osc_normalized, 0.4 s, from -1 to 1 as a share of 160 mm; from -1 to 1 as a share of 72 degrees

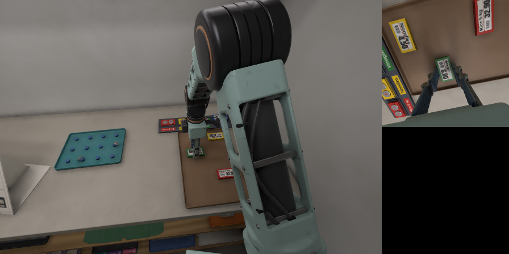R 477 175 30, 0 0 -100, -96 -27 0, 39. Base. Camera 1 144 639, 71 7 -70, 10 -99 0

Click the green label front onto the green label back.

[0.141, -0.016, 0.244, 0.003, -0.003, 0.309, 0.56, 0.000, 0.000, 0.000]
